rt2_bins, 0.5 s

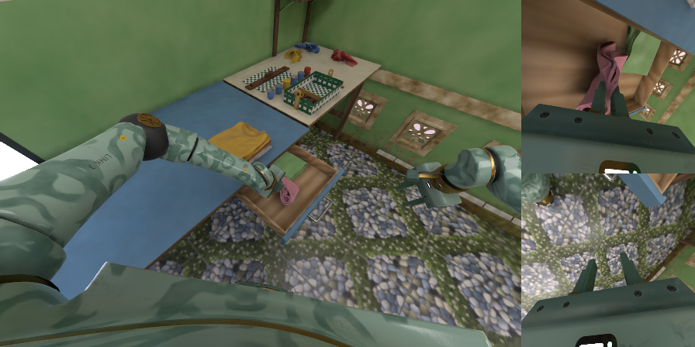R 460 -394 888, 20 6 -98, 95 25 21, 42. L 516 -3 777, 47 -32 -82, 68 -46 57, 10. Base. Head 9 54. Camera 136 11 1370, 58 9 -81, 15 -99 0

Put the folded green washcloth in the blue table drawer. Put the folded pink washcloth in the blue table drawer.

0 128 128 128 128 128 128 157 105 144 103 147 156 129 242 128 128 128 128 128
